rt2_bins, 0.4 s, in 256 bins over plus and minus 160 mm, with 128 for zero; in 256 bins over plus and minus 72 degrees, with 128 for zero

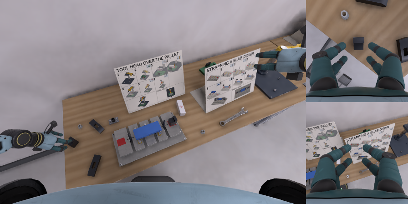R 498 -389 1269, 76 7 -64, 9 -100 0, 24, tips 19 -20 131, 19 20 131, -19 20 131, -19 -20 131. L 328 464 895, 25 -13 -96, -48 -88 0, 48, tips 19 32 131, 19 -32 131, -19 -32 131, -19 32 131. Base. Head 0 57. Camera 122 0 1587, 54 0 -84, 0 -100 0

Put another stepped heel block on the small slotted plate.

0 128 128 128 128 128 128 201 128 128 128 128 128 128 128 128 128 128 128 128 130 123 110 128 129 130 144 128 128 128 128 128 128 128 128 128 128 128 128 128 128 128 128 128
